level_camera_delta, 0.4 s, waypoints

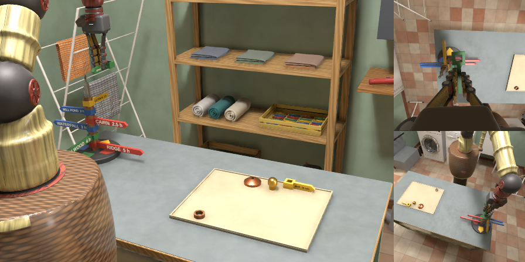R -367 433 1667, 1 100 -1, 92 -1 -39, 9. Base. Camera 1619, -2 39 92, 100 4 0

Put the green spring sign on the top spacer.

R482503523501502500491 B500500500
